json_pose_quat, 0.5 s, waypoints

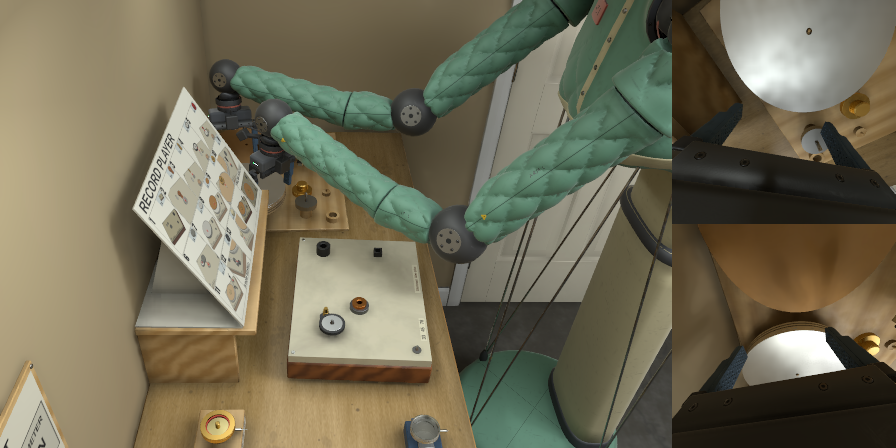R 940 -305 918, -6 19 -98, -96 -29 0, 110. L 815 -114 929, 7 -6 -100, -62 -78 0, 110. Base. Camera 662 1109 1790, -1 -79 -62, -100 -2 4
{"right": {"position": [0.940, -0.305, 0.918], "rotation": [0.062, -0.798, 0.594, 0.081], "gripper": 0.110}, "left": {"position": [0.815, -0.114, 0.929], "rotation": [0.015, 0.943, -0.329, 0.042], "gripper": 0.110}, "base": [0.000, 0.000, 0.000]}

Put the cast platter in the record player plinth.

{"right": {"position": [0.940, -0.306, 0.915], "rotation": [0.063, -0.791, 0.603, 0.085]}, "left": {"position": [0.815, -0.115, 0.918], "rotation": [0.015, 0.943, -0.331, 0.039]}}
